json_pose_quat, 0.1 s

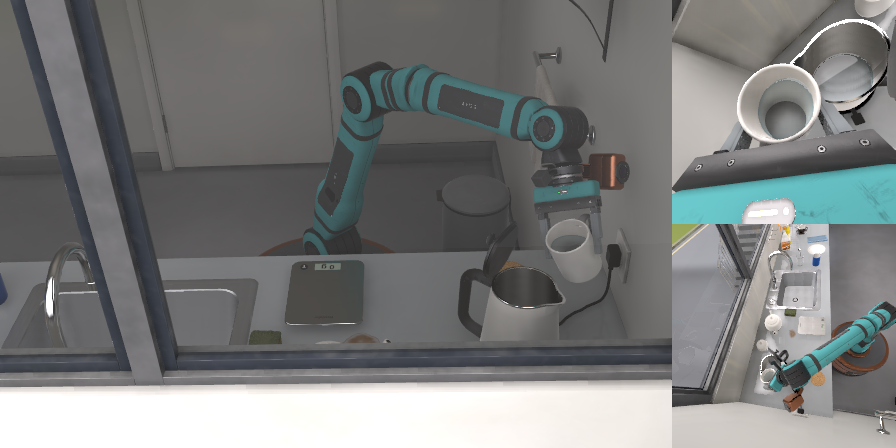R 916 -133 272, 49 -36 -79, -85 -41 -33, 77. Camera 1560 -1226 1216, -63 52 -58, 67 74 -6
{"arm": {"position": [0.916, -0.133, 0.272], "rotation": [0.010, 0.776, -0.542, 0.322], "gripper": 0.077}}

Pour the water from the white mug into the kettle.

{"arm": {"position": [0.913, -0.143, 0.277], "rotation": [-0.044, 0.748, -0.595, 0.292], "gripper": 0.067}}
